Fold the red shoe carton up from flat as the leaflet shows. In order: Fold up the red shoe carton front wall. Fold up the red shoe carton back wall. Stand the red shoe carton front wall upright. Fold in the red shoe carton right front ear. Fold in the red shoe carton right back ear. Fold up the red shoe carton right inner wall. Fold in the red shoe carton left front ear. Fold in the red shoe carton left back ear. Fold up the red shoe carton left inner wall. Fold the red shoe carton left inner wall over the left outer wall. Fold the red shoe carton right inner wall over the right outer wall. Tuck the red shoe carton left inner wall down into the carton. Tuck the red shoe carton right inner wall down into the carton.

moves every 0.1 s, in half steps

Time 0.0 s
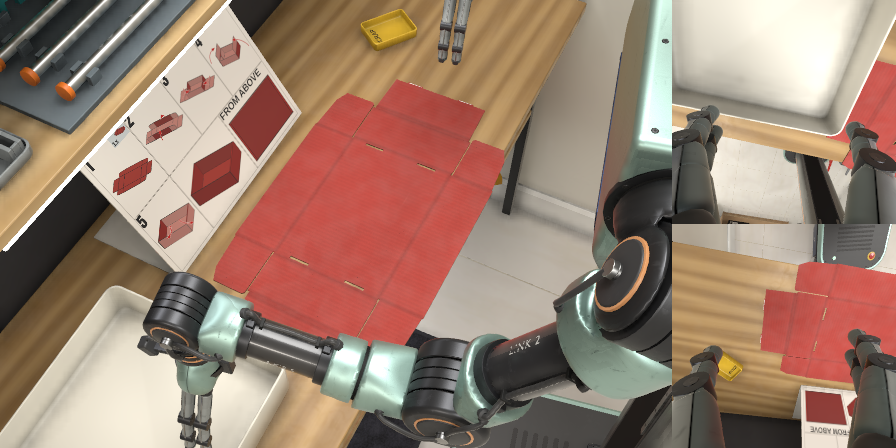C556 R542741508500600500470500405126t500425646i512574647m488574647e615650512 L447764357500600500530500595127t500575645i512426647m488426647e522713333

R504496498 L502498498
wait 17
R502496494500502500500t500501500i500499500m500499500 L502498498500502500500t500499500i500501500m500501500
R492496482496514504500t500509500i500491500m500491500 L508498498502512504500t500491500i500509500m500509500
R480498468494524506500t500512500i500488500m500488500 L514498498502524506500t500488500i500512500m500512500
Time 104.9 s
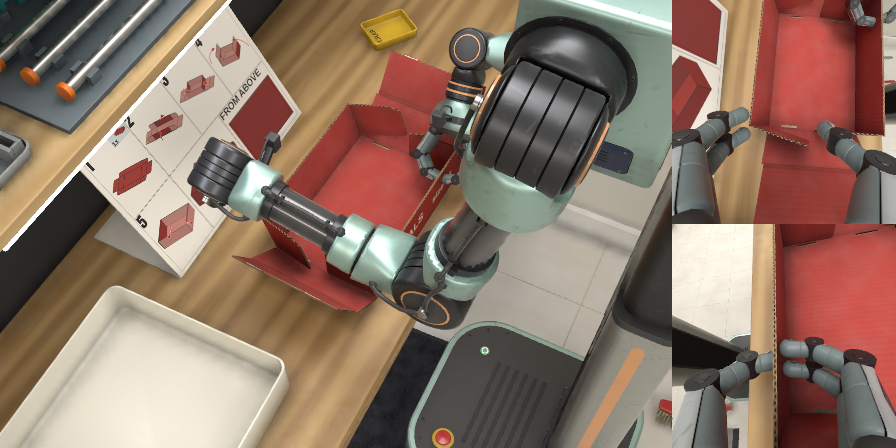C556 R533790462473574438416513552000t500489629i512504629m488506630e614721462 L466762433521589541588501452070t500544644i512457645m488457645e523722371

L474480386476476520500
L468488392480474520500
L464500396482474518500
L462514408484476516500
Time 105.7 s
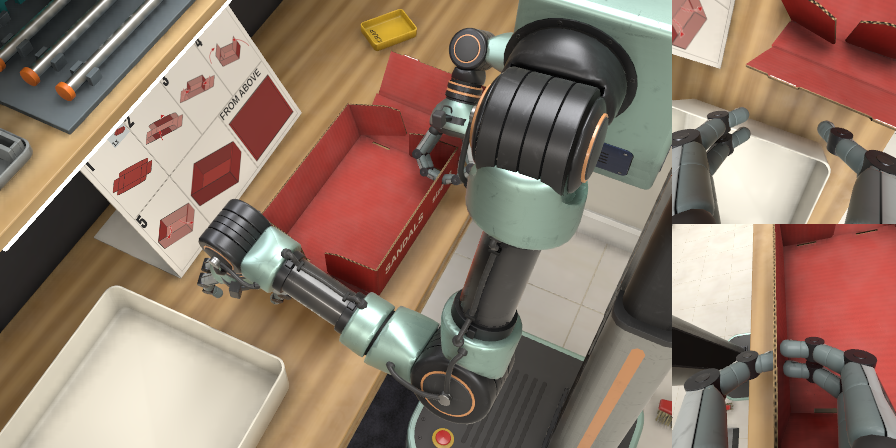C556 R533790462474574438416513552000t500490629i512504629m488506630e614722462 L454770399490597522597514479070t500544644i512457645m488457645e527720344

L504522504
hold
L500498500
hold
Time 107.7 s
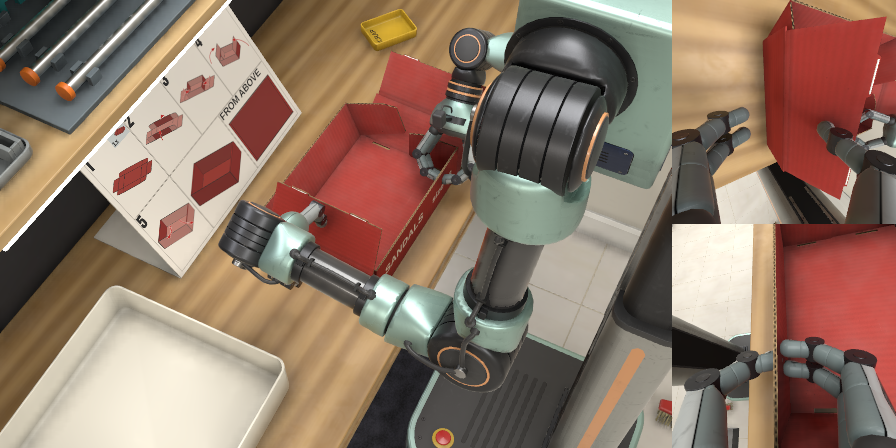C556 R533790462473574438416513552000t500490629i512504629m488506630e614721462 L477771421525585546547447571070t500543644i512457645m488457645e531723355

L526500540496500492500t500501501
L524508538490500502500t500502501
L524518536486500508500
L522528532482500512500
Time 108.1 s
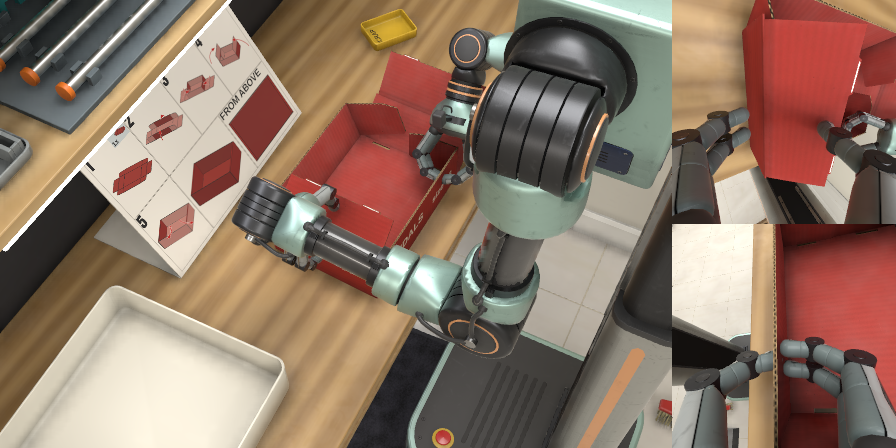C556 R533790462474574438416513552000t500490629i512504629m488506630e614721462 L482773429526587541546451574070t500544645i512457645m488457645e537724366

L516536526480500512500
L510540516484500510500
L506542508488500508500
L502530502
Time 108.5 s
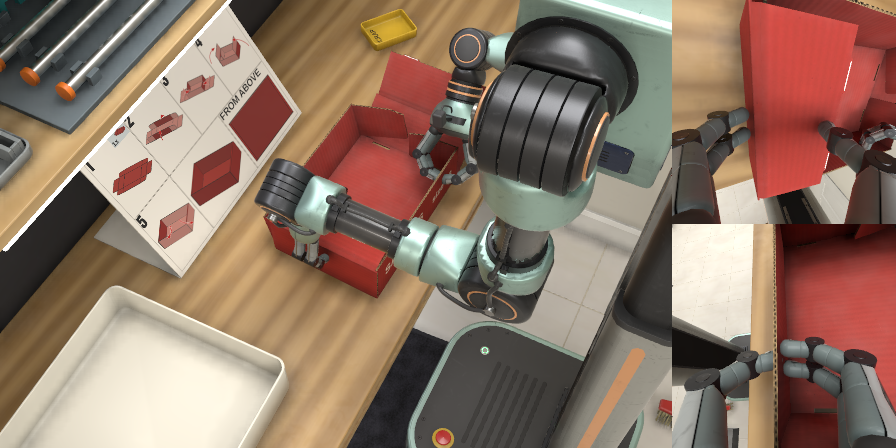C556 R533790462473574438416513552000t500490629i512504629m488506630e614721462 L485781432519593532549463579071t500545645i512457645m488457645e543723376

hold
Lt500501499
hold
R500500500500500500500 L500504500
Lt500499500
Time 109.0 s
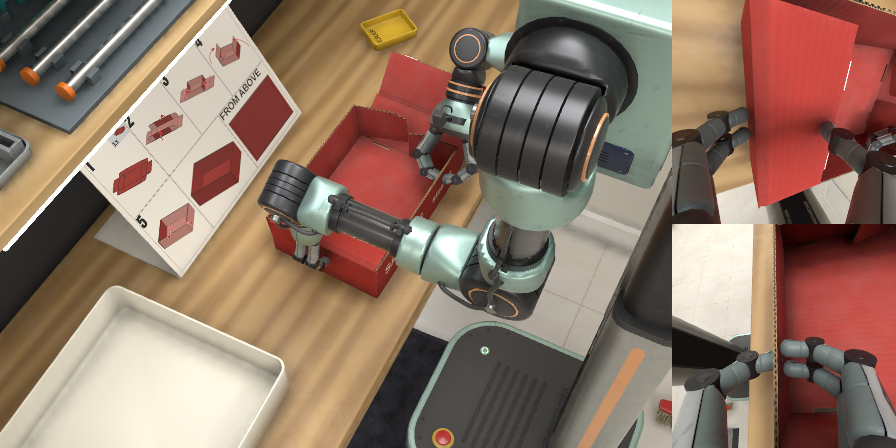C556 R533790462474574438416513552000t500490629i512505629m488506631e614721462 L485782433519593531549464579072t500546643i512457645m488457645e543723376

hold
hold
R500500500500500500500i500494497m500486491 Lt500499501
hold
Lt500498501
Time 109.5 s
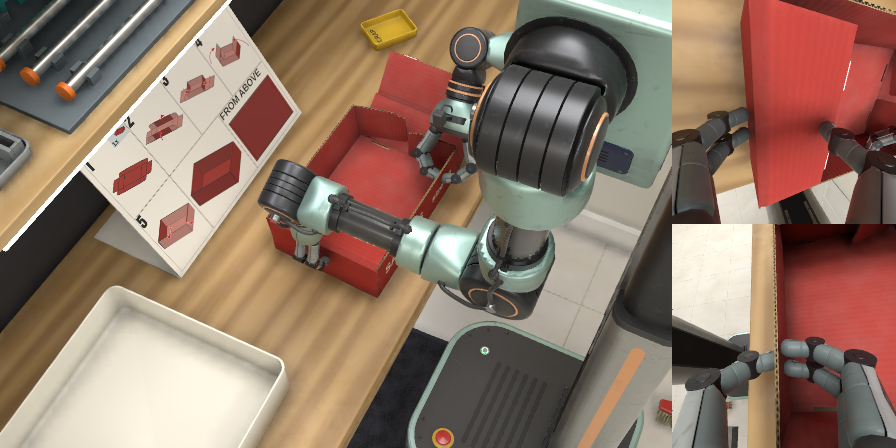C556 R533790463473574439416512552000t500490629i512505630m488506631e614721462 L485782433519593531549464579072t500545644i512457645m488457645e543723376

hold
R500498500500500500500
hold
hold
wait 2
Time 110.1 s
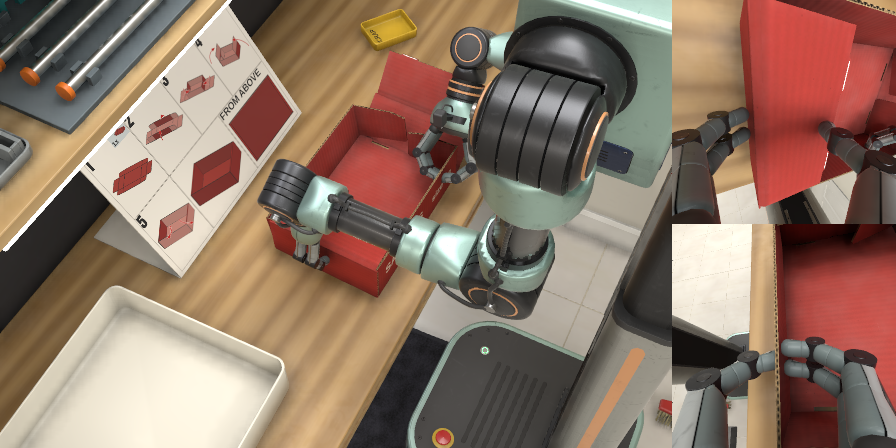C556 R533789463473575439415512552000t500490629i512505630m488506631e615721462 L485782433519593531549464579071t500545644i512457645m488457645e543723376

Rt500509494i500496498m500492495 L500518496504500496500t500498500
R502500498t500501500i500499500m500499500 L500534496510500494500
R502500496502500504500t500499500i500501500m500501500 L498542492512500492500
R504498492504500510500t500497500i500503500m500503500 L496540492512500492500
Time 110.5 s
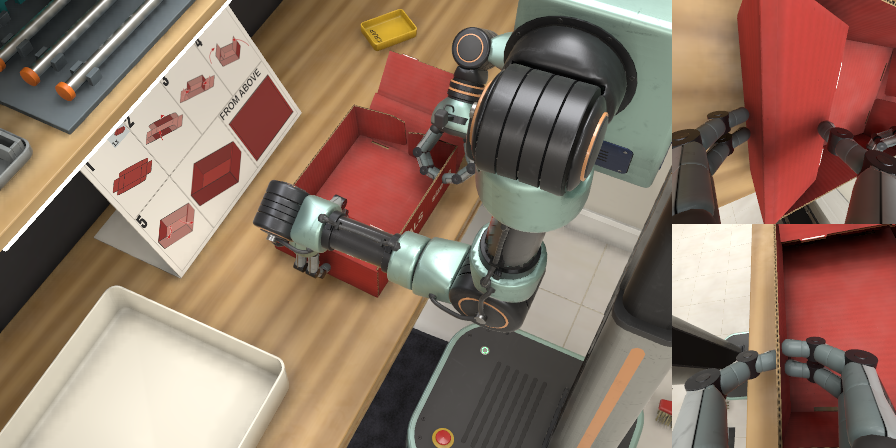C556 R533789463471574440415509552001t500489630i512506630m488507631e615721462 L485788433524590537547456576071t500544644i512457645m488457645e540723373

R506492492506500514500t500496500i500504500m500504500 L498526494508500496500
R508482494508500514500t500492501i500509500m500509500
R512464494510500514500t500486500i500517500m500516500
R512444494510500516500t500481501i500522500m500517500
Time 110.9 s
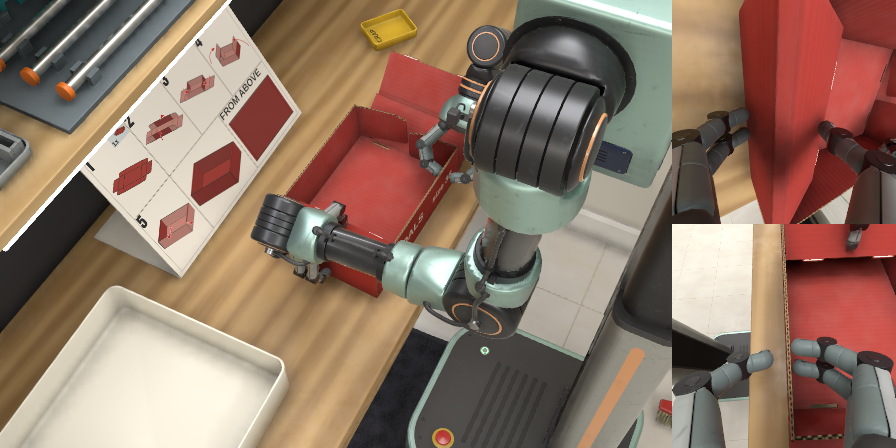C556 R534784461463575444415497552022t500478630i512518630m488519631e621719458 L484791432525588540546453575071t500544644i512457645m488457645e538724371

R514434500510502514500t500481507i500527512m500526511
R516432510512504510500t500481513i500520514m500520513
R524426536520512504500t500488512
R528426564526520498500i500505505m500506505
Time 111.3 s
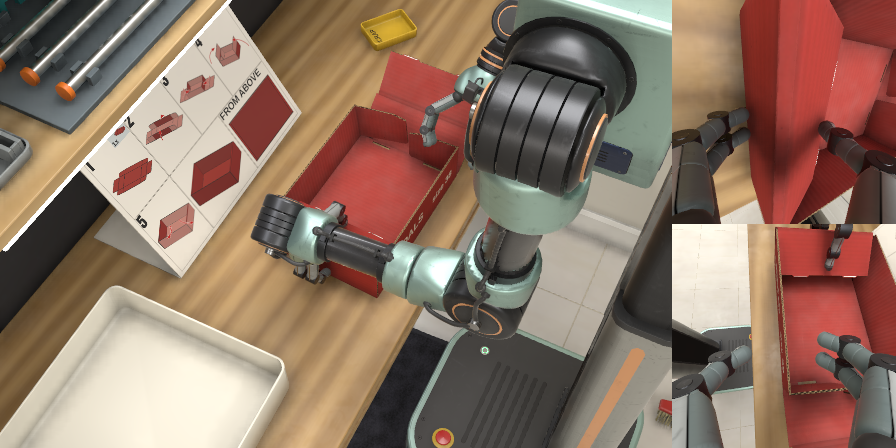C556 R538769467456579457419486557067t500457643i512542644m488541644e632714456 L484791432525588540546453575071t500544644i512457645m488457645e538724371

R524432586530520492500
R512450596528518490500
R502460608526516488500
R496470612526514488500t500499500
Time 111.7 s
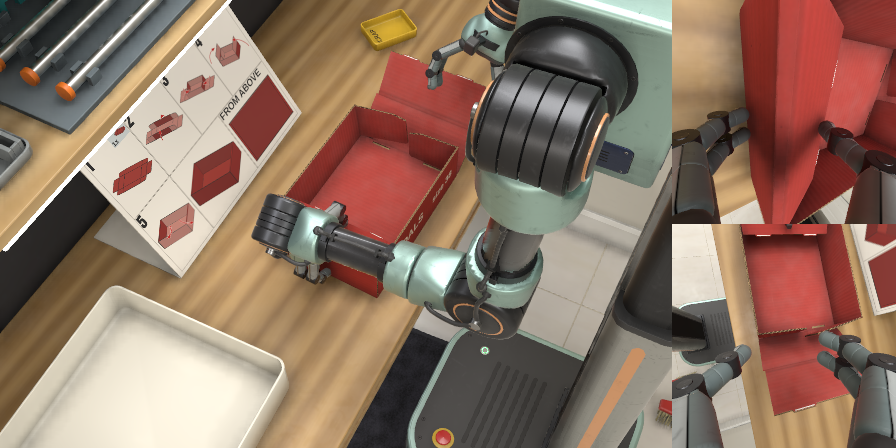C556 R540759489459589479425480563069t500457644i512543645m488543645e641710476 L484791432525588540546453575071t500544644i512457645m488457645e538724371

R494478612524514486500t500499500
R494488610520514486500 Lt500497500
R492500608514516486500
R490514606510518486500
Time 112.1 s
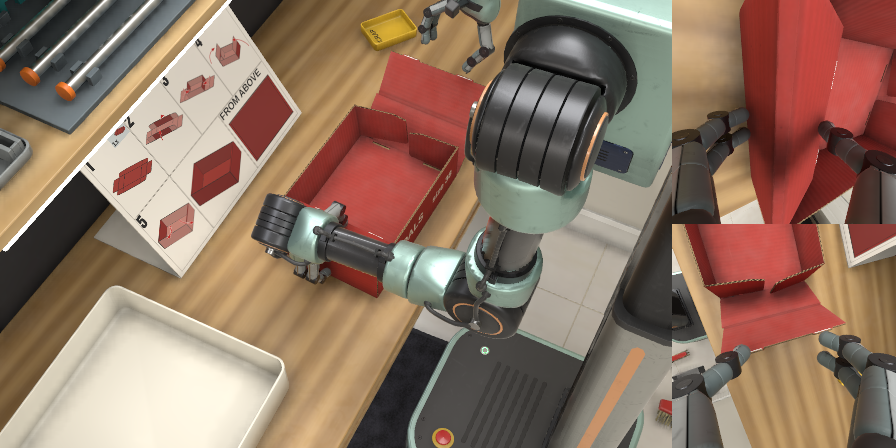C556 R539758513467594494430480569070t500456644i512543645m488543645e637707499 L484791432525588540546453575071t500544644i512457645m488457645e538724371

R486530586506518488500
R480546564504518488500
R474562538502516490500 L500500496
R474566516502512492500
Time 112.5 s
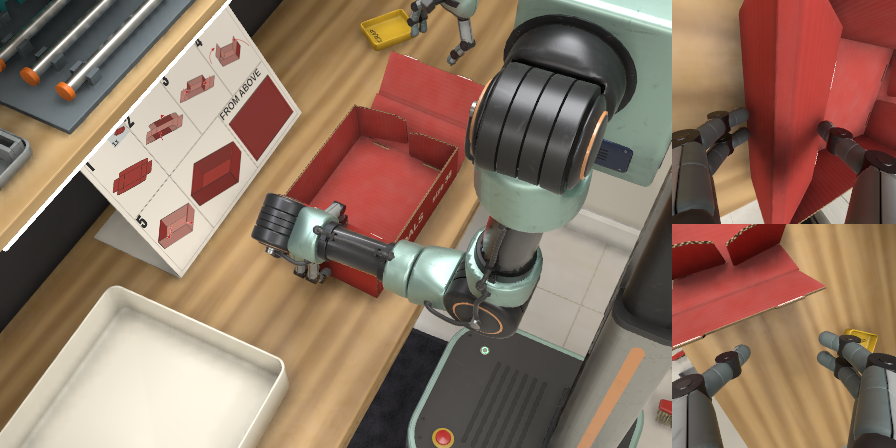C556 R534769526475597499438484576070t500456644i512543645m488543645e625713499 L484791432525588540546453575070t500544644i512457645m488457645e538724371

R484542504
R496514498502502498500
R502500498
hold
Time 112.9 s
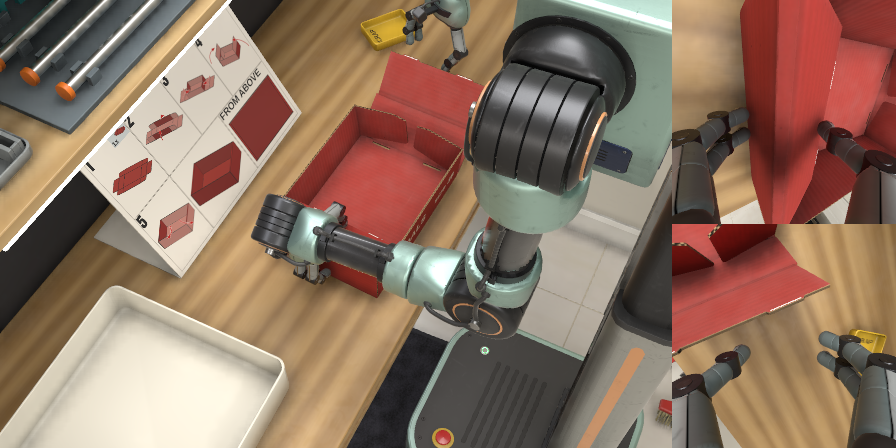C556 R533773526476597500439485577070t500456644i512543645m488543645e620716494 L484791432525588540546453575070t500543644i512457645m488457645e538724370

R500498496498504500500
R490496484490522500500
R482494472480540498500
R482492466472548500500
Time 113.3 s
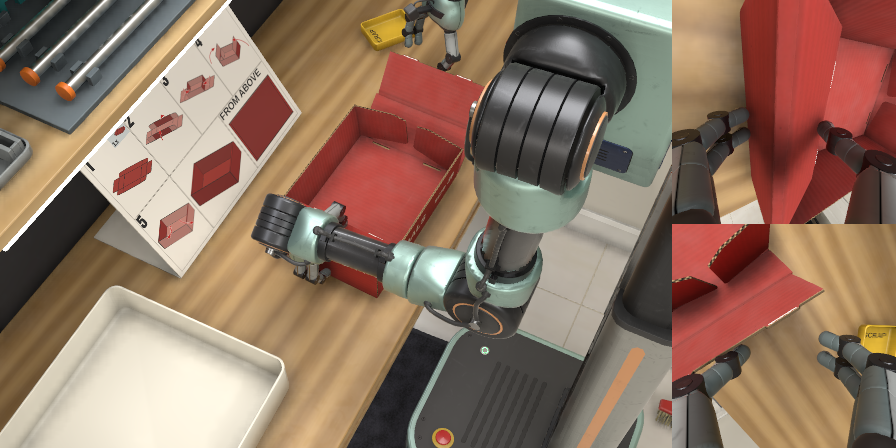C556 R530772523476597495455494589070t500456644i512543645m488543645e617717493 L484791432525588540546453575070t500543644i512457645m488457645e538724370

R486492464468546502500
R490494464468546502500
R492496462466546500500
R494498460466546498500
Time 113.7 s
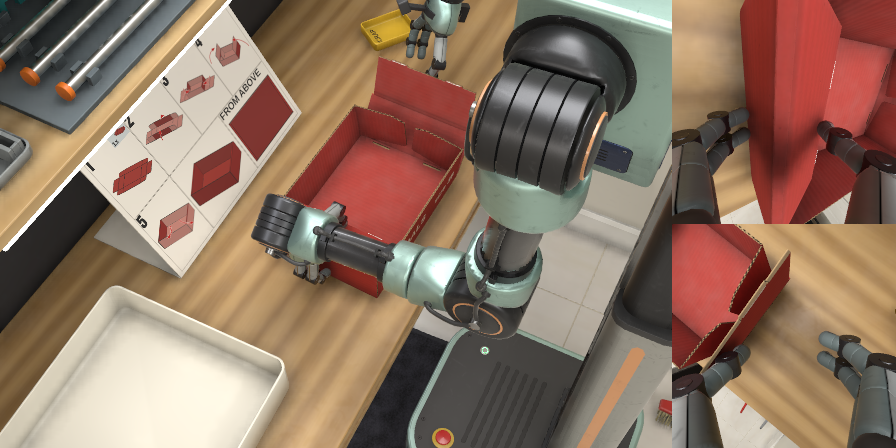C556 R528772515472594481488516598070t500456644i512543645m488543645e617717493 L484791432525588540546453575070t500543644i512457645m488457645e538724370

R496498460466548496500 Lt500499500
R496500458468546494500
R496502456468544490500
R494502454466544486500
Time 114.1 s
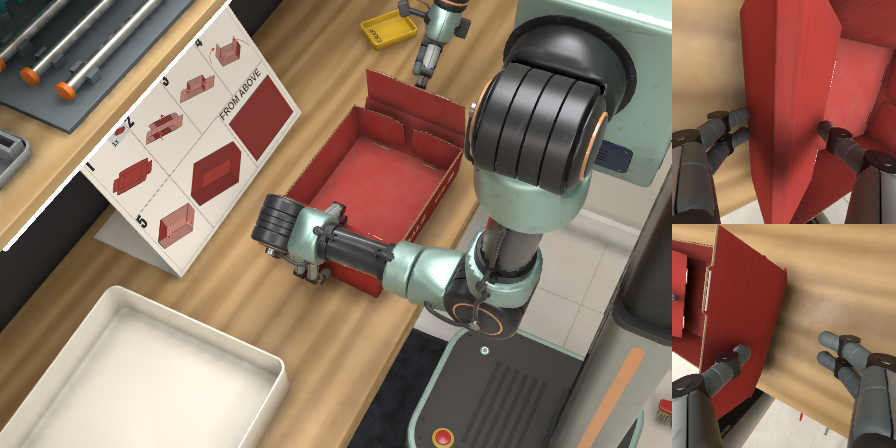C556 R527772506469590469522539590070t500456644i512543645m488543645e617718491 L484791432525588540546453575070t500543644i512457645m488457645e538724370

R492500452468540484500
R486496452470530486500
R484494454474520490500
R482494458482510492500t500499500
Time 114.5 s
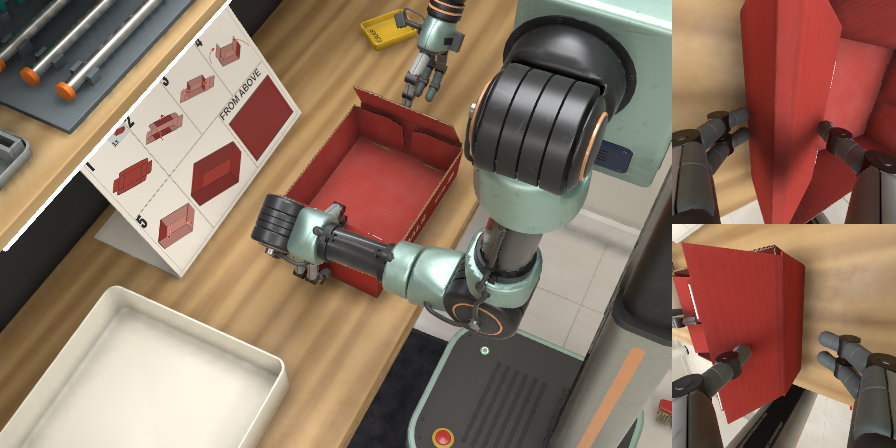C556 R524771496470585457543553573069t500456644i512543645m488543645e614720486 L484791432525588540546453575070t500543644i512457645m488457645e538724370

R480498460490502494500
R478502460500500494500
R478510460510500492500 Lt500499500
R480520464516500490500
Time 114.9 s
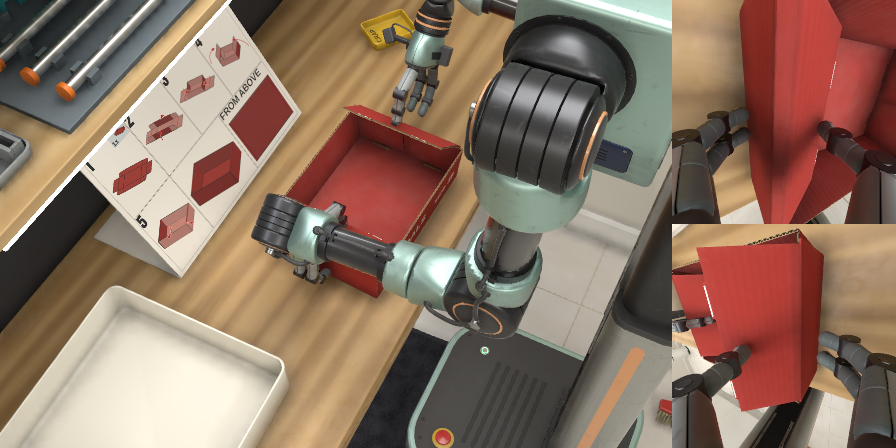C556 R519773488474587458546549574069t500456644i512543645m488543645e606723477 L484791432525588540546453575070t500543644i512457645m488457645e538724370

R482528470520498488500
R488536478518498488500
R494540486514500492500
R498544494506500498500t500499500 Lt500499500
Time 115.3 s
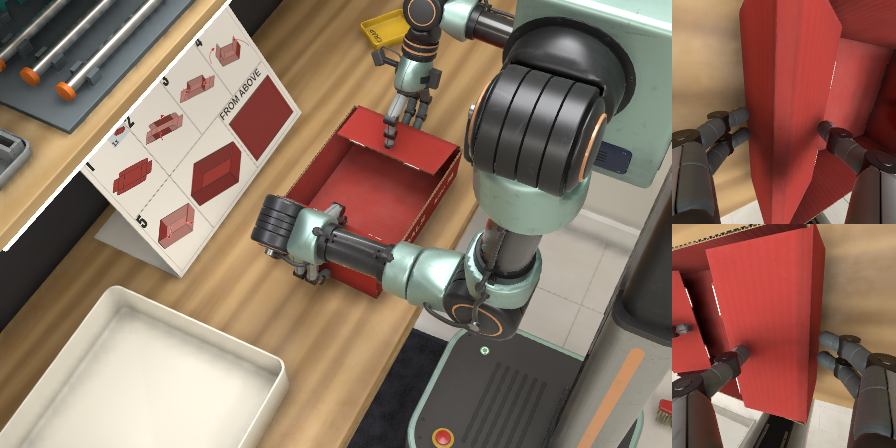C556 R517781484480593468549538579070t500456644i512543645m488543645e598724465 L484791432525588540546453575070t500544644i512457645m488457645e538724370

R502546498496500502500
R504548504490500506500
R506544506490500506500 L500500500
R508534510500500500500 L496506494492500506500
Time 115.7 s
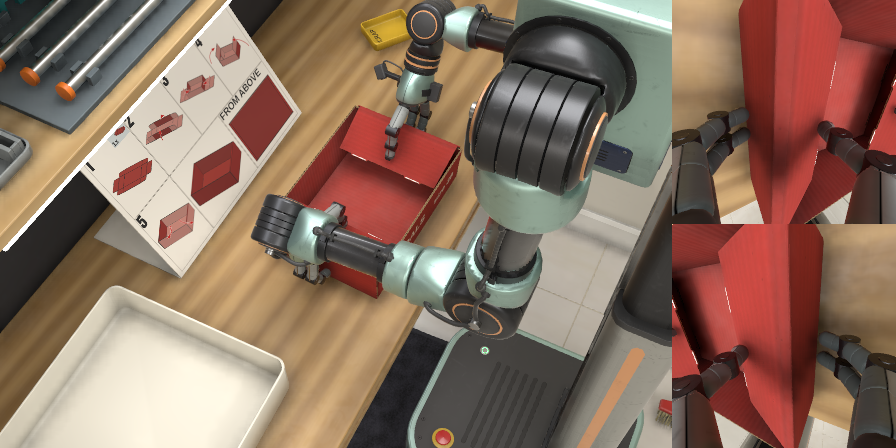C556 R517790485477590462547544576072t500454644i512543645m488543645e599724469 L484791432524589539547454575070t500544644i512457645m488457645e538724370

R510524514512500494500t500501500 L492512486484500510500
R512518516518500492500t500502500 L490514482482500512500
R514514516518500490500 L490514482482500510500
R512512516516502490500t500504501 L492510484484500510500
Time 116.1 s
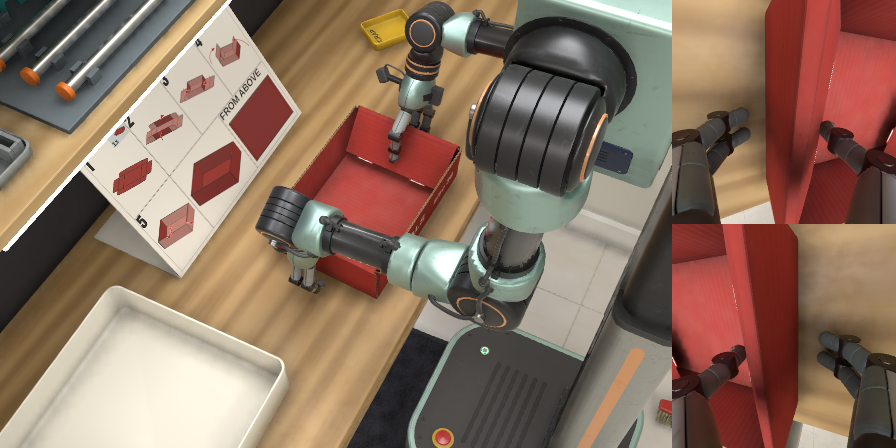C556 R520794489483594472549533580073t500453644i512543645m488543645e598724468 L482794428517595528550467580072t500545644i512457645m488457645e539723373

R510508514514500492500t500505501 L492508486488500508500
R508504508 L496504490
R504500502504500498500t500506500 L498500494496500502500
R504500500 Lt500496500
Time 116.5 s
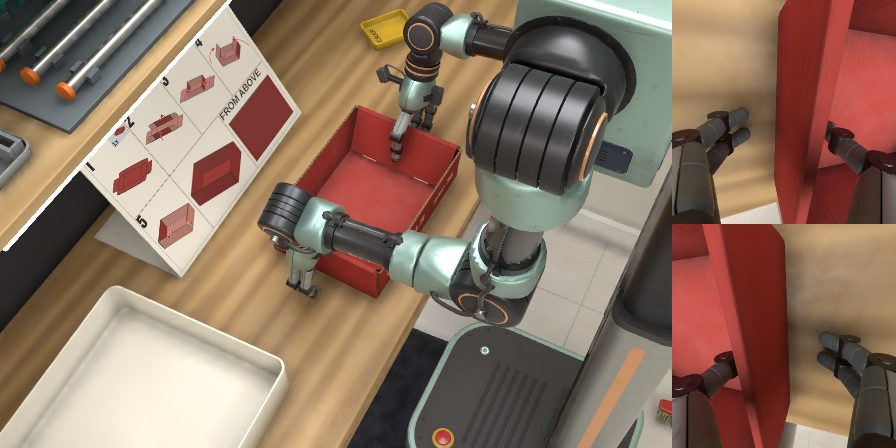C556 R521795490485596476550528582071t500454645i512543645m488543645e598724466 L481795427515596523551473582072t500546644i512457645m488457645e540723374

hold
Lt500495500
Rt500505500
Rt500504500i500498498m500499498 Li500502498m500502498
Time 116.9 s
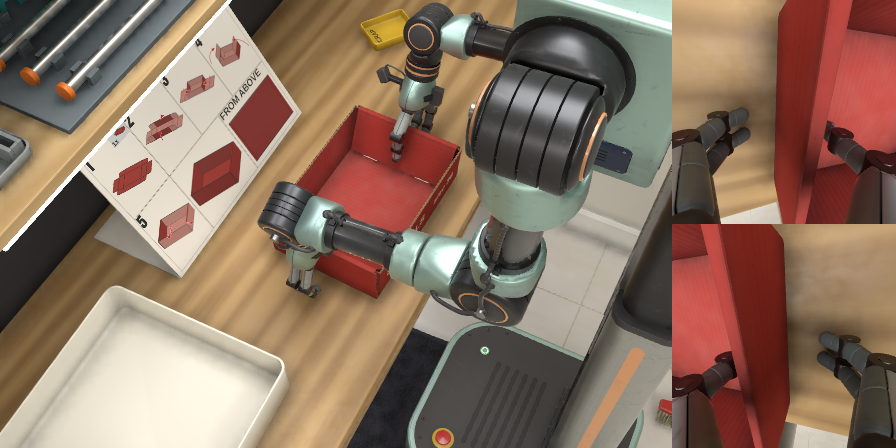C556 R521795490485596477550528582070t500455645i512543645m488543645e598724466 L481795427515596523551473582072t500545644i512457645m488457645e540723374

R502500498t500501500i500495493m500495493 L500500500502500500500t500498500i500506493m500505493
R500502498498500500500i500495493 L502502500t500499500m500505493
R500504496i500496493m500496493 L502504502502500498500i500504493m500504493
R500506496t500501500i500496493m500496493 L504506502502500498500i500504493m500504493
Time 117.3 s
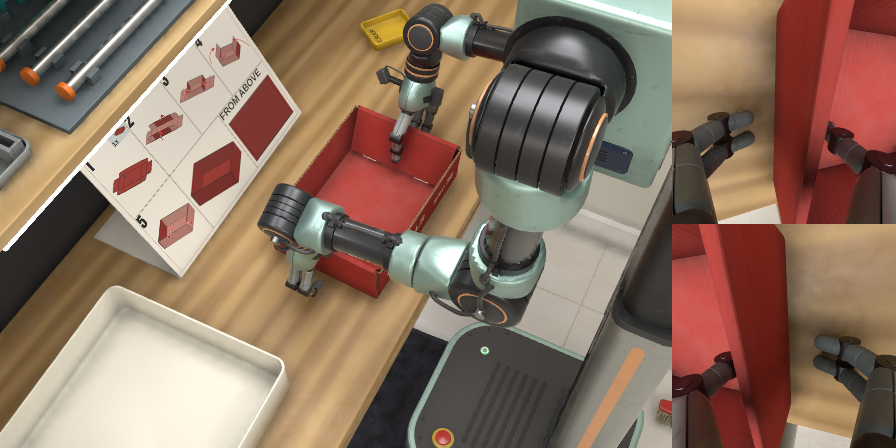C556 R521796490485596476550529581065t500454644i512537637m488537638e597724467 L481796427516596524551471581065t500545644i512464637m488463637e540723374

R498508496500500502500i500495493m500496493 L504508504i500504493m500505493
R498508496i500495495m500495494 L504508504i500505495m500505494
R498508496500500500500i500495497m500495496 L504506504i500505497m500505497
R500506494t500495501i500495499m500495498 L504506502t500506501i500505499m500504499
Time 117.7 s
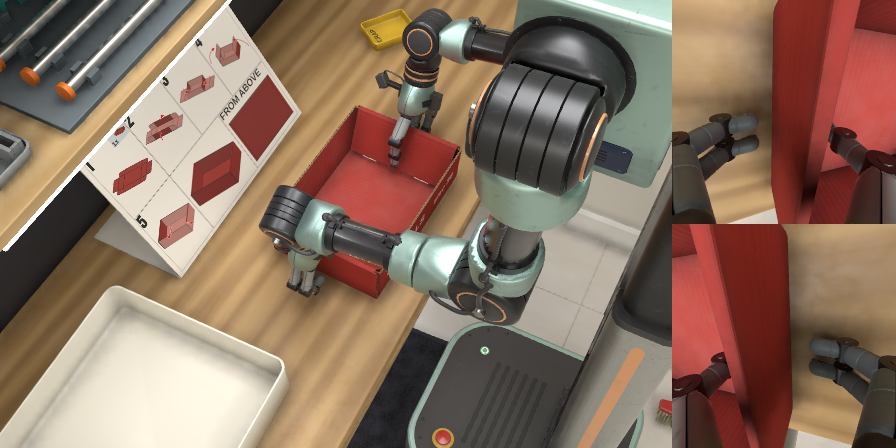C556 R520798489485596475550529581059t500454644i512531631m488531631e597724466 L482797428516596525551471581059t500546644i512470631m488469631e539723375

R500506496t500492501i500495500m500495500 L504506502t500509502i500505500m500505500
R500506496t500491501i500495500m500495500 L502506502t500510501i500505500m500505500
R498504498t500492500i500495500m500495500 L502504502t500508500i500505500m500505500
R500502500t500493500i500495500m500495500 L502502500t500507500i500505500m500505500
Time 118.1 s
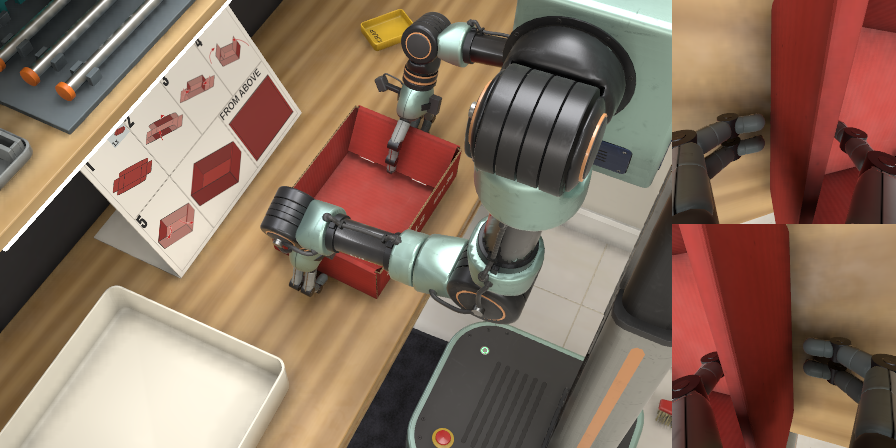C556 R520799488485596475550529581066t500442645i512525631m488525630e596724466 L482799429516596525550471581066t500558645i512475631m488475631e539723375

Rt500494500i500495500m500495500 Lt500506500i500505500m500505500
R502500500t500495500i500495500m500495500 L502502498t500505500i500505500m500505500
Rt500496500i500495500m500495500 Lt500504500i500505500m500505500
R500500498502500498500t500497500i500495500m500495500 L500500498498500502500t500503500i500505500m500505500
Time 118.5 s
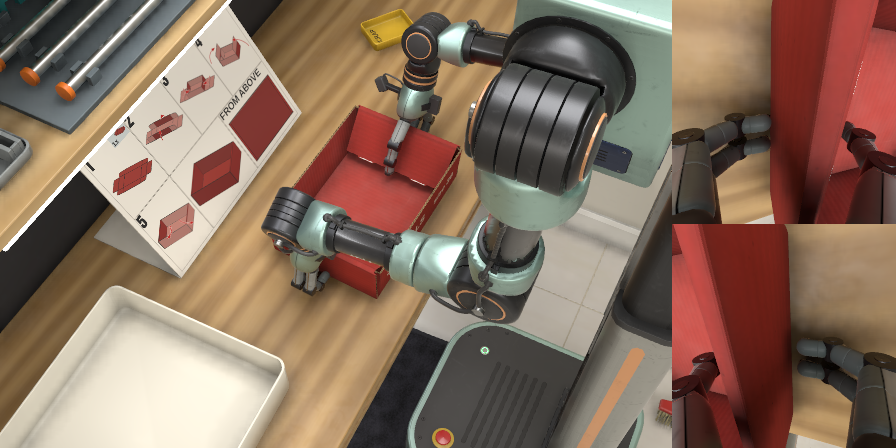C556 R520799489485596475550529581068t500434645i512519631m488519630e596724466 L482799429516596524551471581069t500566645i512481631m488481631e539723375

R500500498504500498500t500497501i500495500m500495500 L500498498496500504500t500502501i500505500m500505500
R502500498506500498500t500498501i500495500m500495500 L500498498496500504500t500502501i500505500m500505500
R504500500506500498500t500499501i500495500m500495500 L502500500496500502500i500505500m500505500
R502500500504500498500t500499500i500495500m500495500 L502500500496500502500t500501501i500500499m500505500
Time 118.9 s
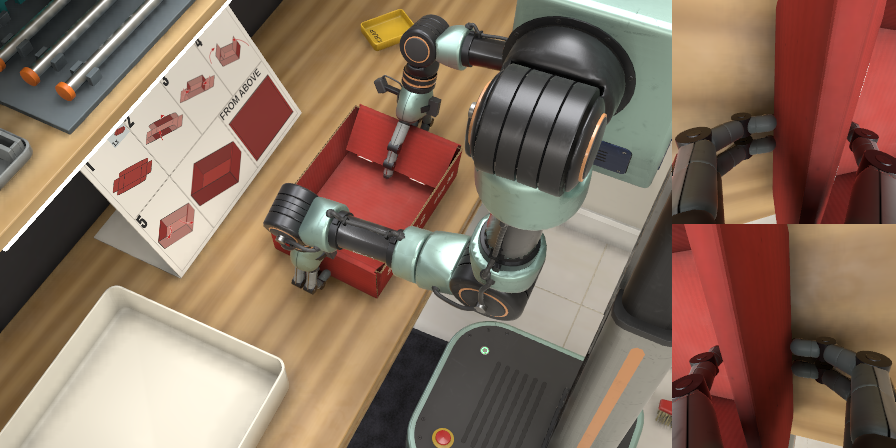C556 R520799489486597479551525582066t500430645i512513631m488514630e596724464 L482799428514597521551475582068t500570645i512486631m488486631e540723376

R502498502504500498500t500499500i500495500m500495500 L500498498496500502500t500494502i500502498m500502498
R502498502504500496500i500495500m500495500 L500498498496500502500t500481504i500506496m500505496
R502498502504500496500i500501500m500495500 L500498498496500504500t500470504i500511494m500509494
R502498502504500498500t500500501i500502500m500495500 L500498496496500504500t500473503i500511495m500510495
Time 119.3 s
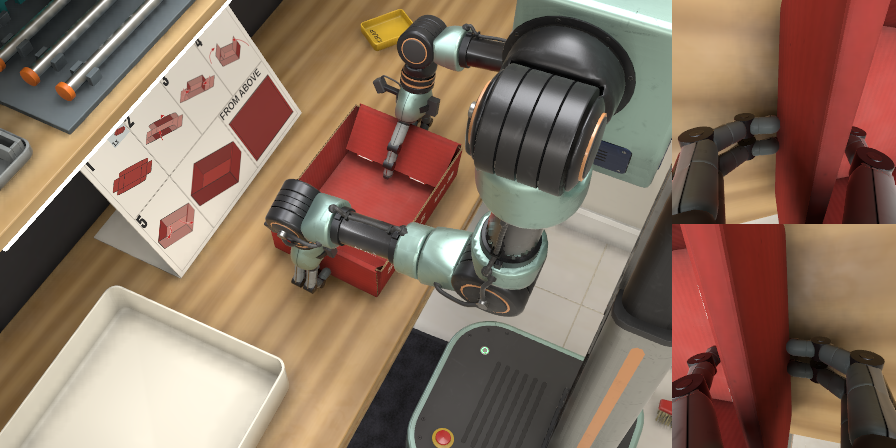C556 R520799489489598481551522583065t500428645i512511631m488510631e595723464 L481799428511598518552478583047t500554649i512490627m488490628e541723377

R504498502t500508503i500496498m500498498 L500498494t500482501i500510496m500510496
R506500504500500502500t500520505i500491495m500493495 L498498494502500498500i500508497
R508500508494500504500t500531505i500487493m500489492 L496498490506500496500i500508497
R508496512490500506500i500489494m500489493 L492498486508500494500t500488499i500506498m500505498
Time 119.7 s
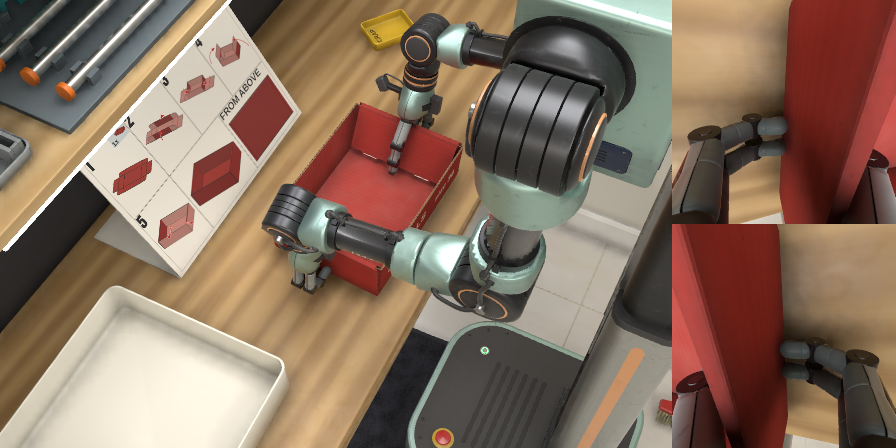C556 R521800491487597479551525582040t500446650i512503627m488503627e596724465 L481799427513597521551475582036t500549649i512496626m488496626e540723376

R510494516488500506500m500492496 L492498484510500494500m500504499
R512496516488500508500t500510499i500494498m500494498 L490496482512500494500t500489499m500503499
R512496516490500508500t500510499 L492496482512500494500t500491499i500502499
R514498516492500506500t500510499i500498500 L490498480508500496500i500502500m500502499
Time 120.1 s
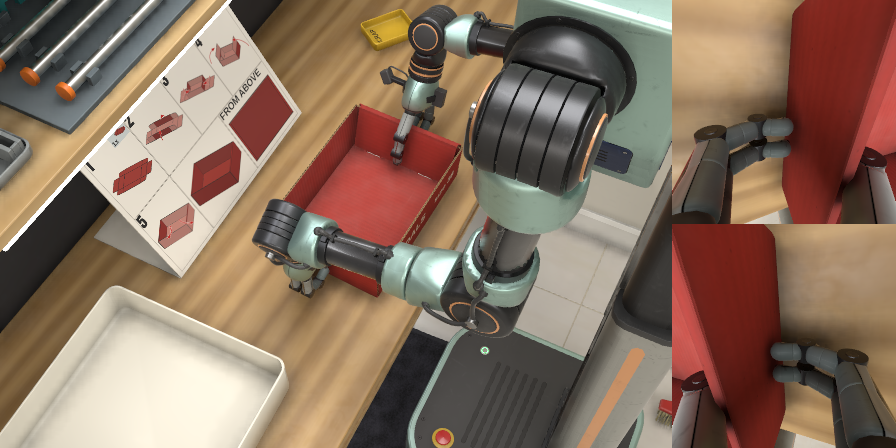C556 R522798492482594472550533580026t500454649i512497624m488497624e599724470 L480798425517594528550467580027t500543648i512500625m488500625e537723371

R512500516i500498500m500499500
R500500498502500498500 L502500502498500500500m500501500
hold
Rt500508500i500499500m500499500 Lt500493500i500501500m500501500
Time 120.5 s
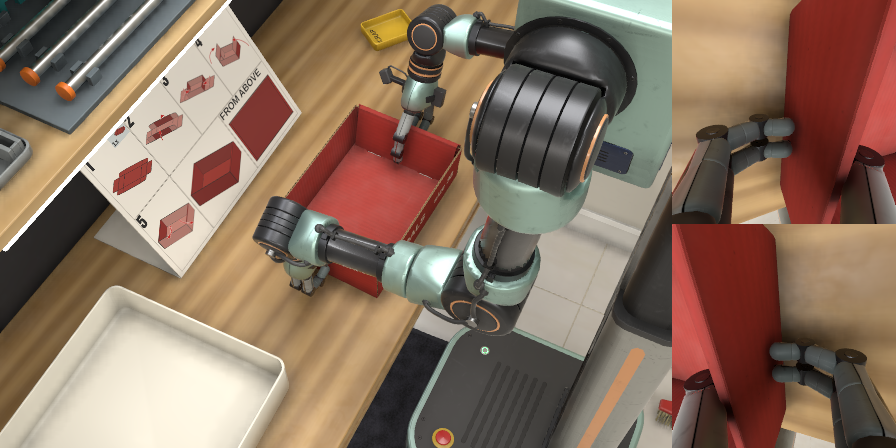C556 R521798492483595474550531581021t500458649i512496625m488496624e599724470 L480798426517595527550468581021t500539648i512501625m488501625e537723372

Ri500498499
hold
R506504504496500502500 L498500492502500500500
R514504512492500504500t500506499 L494500480506500498500t500495499
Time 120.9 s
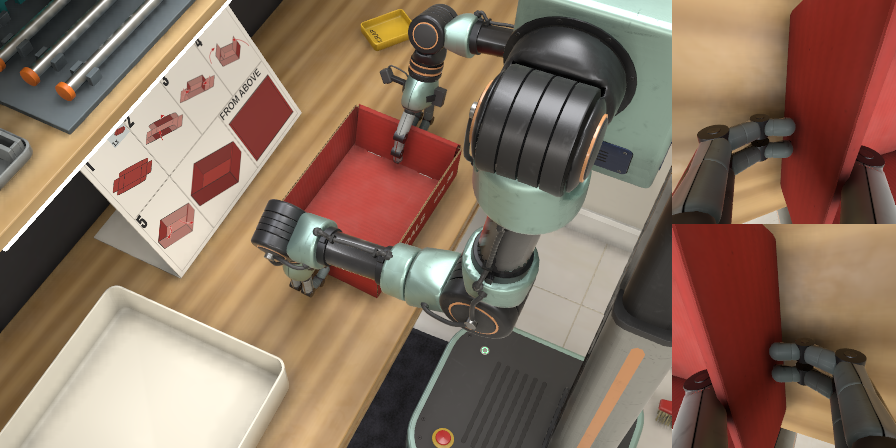C556 R521798492482594472550534580021t500458649i512496625m488496624e599724471 L480798425518594529549466580022t500540648i512502625m488501625e537723371

R518504518492498504500i500498499m500499500 L492502474508500498500
R518504520494498502500i500499500 L492502476506500498500
R516506516494500502500m500499500
hold
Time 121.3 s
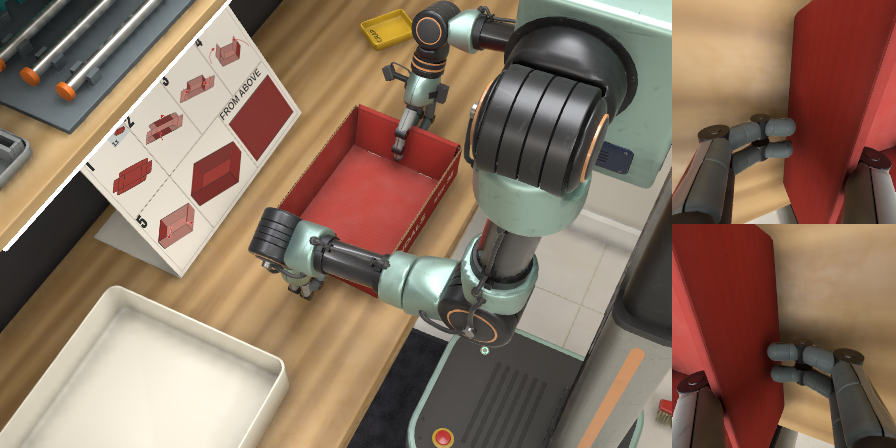C556 R522798493480593469549537579023t500454648i512494624m488495624e600723473 L479797424518593531549464579026t500544647i512502625m488501625e536724368

hold
R500500500500500500500 L500500500500500500500
hold
Rt500510500i500499500m500499500 L500500498
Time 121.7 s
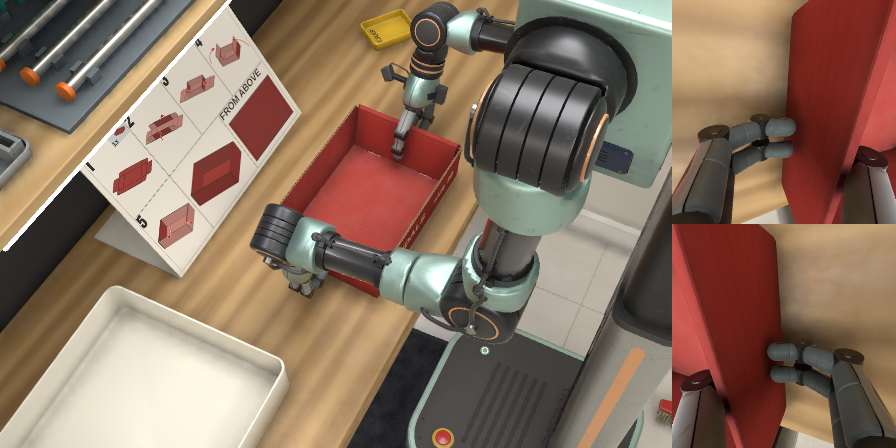C556 R521797492480593470549536579019t500458648i512494624m488495624e600724472 L479797425518593531549465580023t500541648i512502625m488501625e536724369

hold
hold
Ri500499500
hold
R506504502498500500500 L500506496502500498500
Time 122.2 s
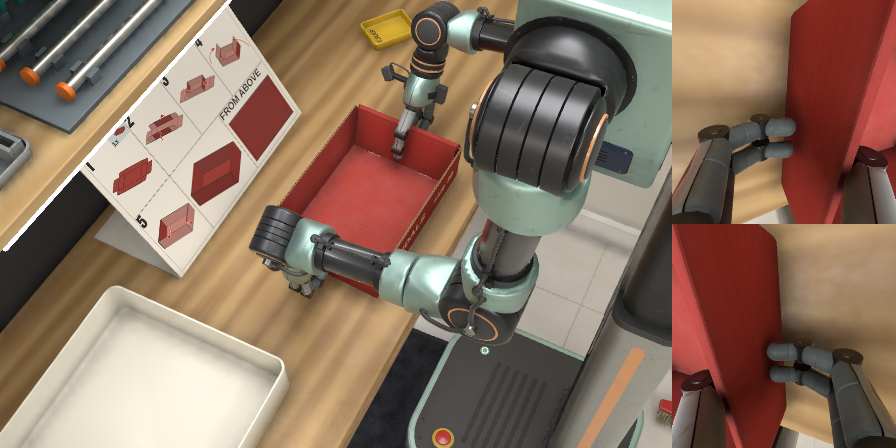C556 R521797492480593469549537579019t500458648i512494625m488494624e600724472 L480797425518593531549464579023t500541648i512502625m488501625e536724369

R506508500 L504510496
R502510492498500500500 L508510502500502498500
R498510484 L512510510
R496510484 L510508510m500501500
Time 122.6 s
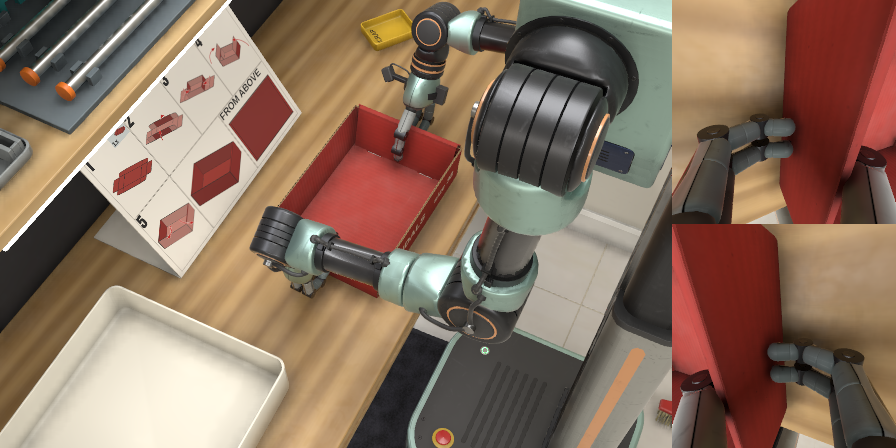C556 R521797492480593469549537579019t500459648i512495624m488495624e600723472 L480798426519593532549463579021t500538647i512501625m488501625e536723369

Lt500497500i500502500
R498510486498500498500 Li500503499
L508506506
R498510486
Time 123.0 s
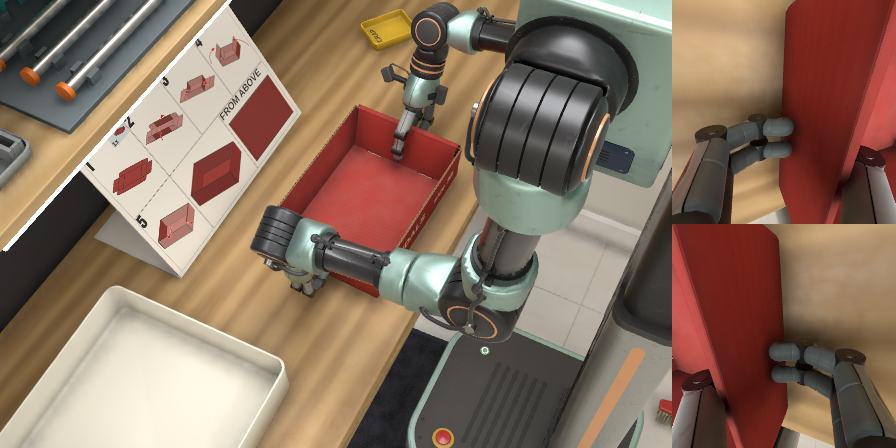C556 R521797492480592468549538579019t500460648i512496624m488496624e600724473 L480798426520593532549463579021t500537647i512500625m488500625e536724369

R500508488506500496500 L508504504494500502500
R500506490512500492500 L506502502488500506500
R500506488514500488500 L506500504486500508500
R500506488514500488500 L506500504486500508500
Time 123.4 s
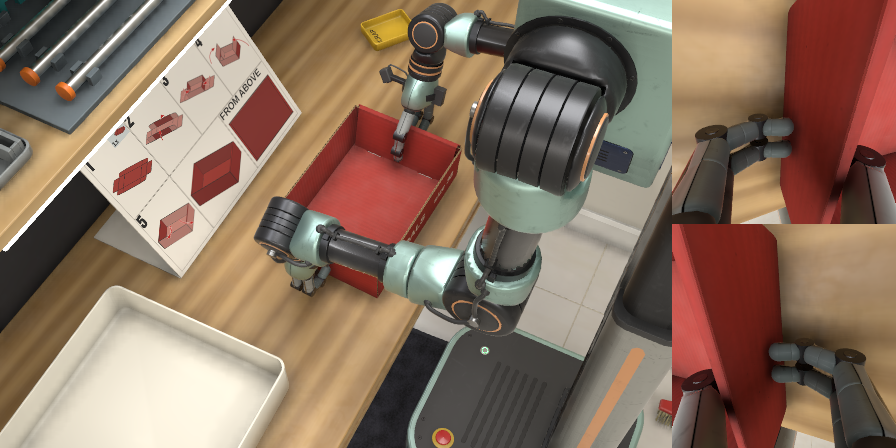C556 R521797492483595474550531581020t500459648i512496624m488496624e598724469 L480798426516595526550470581021t500538647i512500625m488500625e538723372

R498506486512500492500 L508502506488500508500
R498508486510500494500 L508502506490500506500m500503499
R498508486506500494500 L508502508
R496510484 L510504508
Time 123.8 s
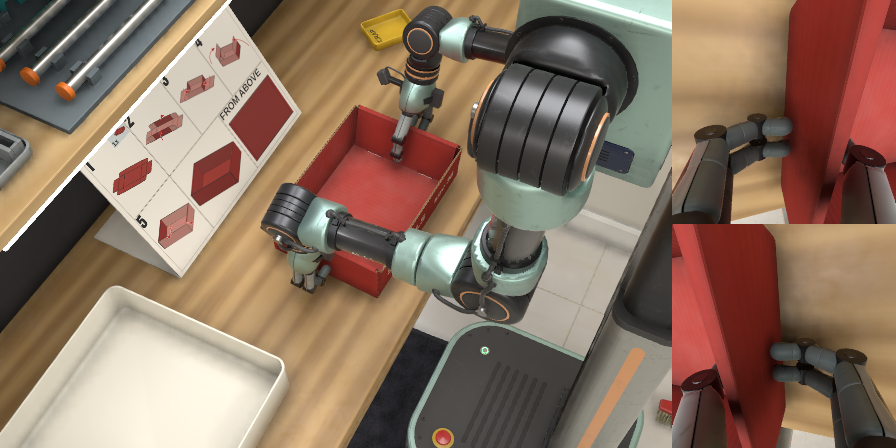C556 R521797492487597480551524583021t500459648i512497625m488497625e597724466 L480798426512597520552477583023t500538647i512499626m488499626e540723375

R496510482i500495499m500496499 L510506510i500504498m500504498
R496510482 L512506512
R494510480 L512506512
Ri500494497 L514506514t500496500i500504499m500503499
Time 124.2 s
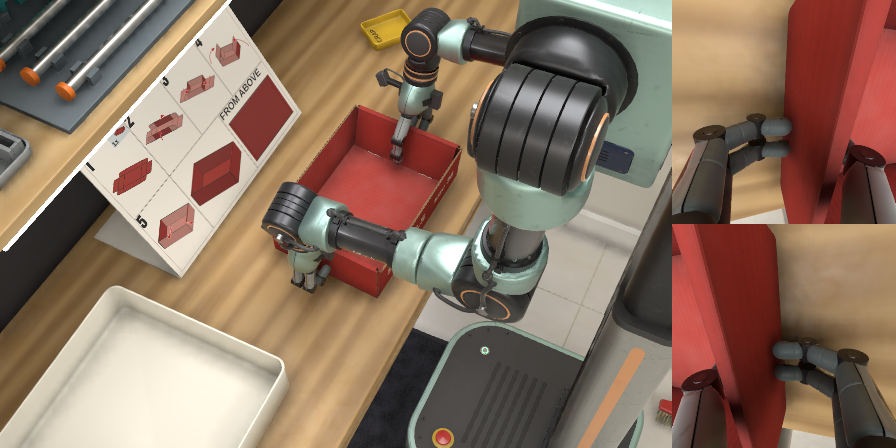C556 R521798491488597481551523583022t500459648i512499627m488499626e596724465 L481798426512597519552478583023t500538647i512498625m488498625e540723376

R492508478 L514508516
R492510476 L514508518
hold
Rm500492496 L514506516
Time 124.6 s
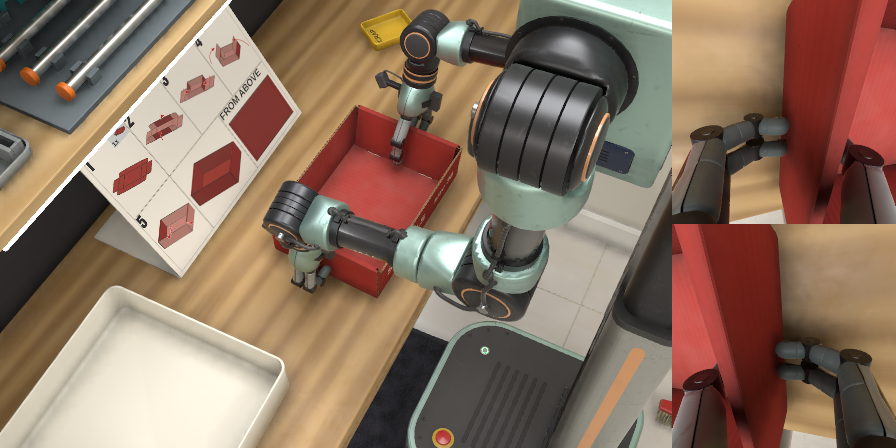C556 R521798491488597481551522583023t500461648i512501628m488501628e596724465 L481798426511598519552478583024t500536647i512496627m488496626e541723376

Lm500506498
hold
Lt500511498
Lt500509497
